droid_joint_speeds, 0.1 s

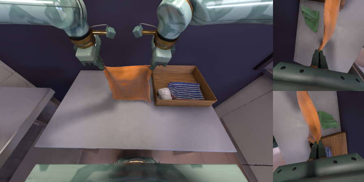R joints 124 29 -102 109 -108 88 -36, 482 -69 1090, 27 12 -95, 96 -2 27, 3. L joints 129 40 -108 113 125 -89 6, 487 155 1090, 27 -6 -96, -96 0 -27, 2. Torso joints 309. Base. Head 0 52. Camera 152 0 1337, 62 0 -79, 0 -100 0

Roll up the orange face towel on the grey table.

[-0.05, -0.20, -0.14, -0.37, -0.08, 0.02, -0.15, 0.99, -0.14, -0.16, -0.04, -0.26, -0.21, 0.00, -0.10, 1.00, 0.000, 0.000, 0.000, 0.00, 0.00, 0.00]
